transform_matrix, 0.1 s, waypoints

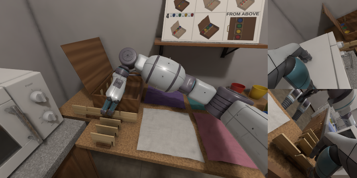R 655 17 978, 16 38 -91, -92 38 0, 30, tips 21 33 153, 30 83 154, 6 84 154. L 495 428 1213, 0 0 -100, -100 0 0, 119, tips 21 14 152, 30 -130 154, 6 -130 154. Base. Head -12 31. Camera 247 -18 1329, 84 -17 -52, -20 -98 0
right matrix: -0.349 -0.924 0.157 0.655 -0.842 0.383 0.379 0.017 -0.411 0.000 -0.912 0.978; gripper: 0.030; thumb: 0.021 0.033 0.153; index: 0.030 0.083 0.154; middle: 0.006 0.084 0.154
left matrix: 0.000 -1.000 0.000 0.495 -1.000 0.000 0.000 0.428 0.000 0.000 -1.000 1.213; gripper: 0.119; thumb: 0.021 0.014 0.152; index: 0.030 -0.130 0.154; middle: 0.006 -0.130 0.154
base: 0.000 0.000 0.000
head: -0.202 0.549

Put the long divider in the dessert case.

right matrix: -0.352 -0.922 0.162 0.656 -0.842 0.388 0.374 0.016 -0.408 -0.005 -0.913 0.967
head: -0.192 0.563
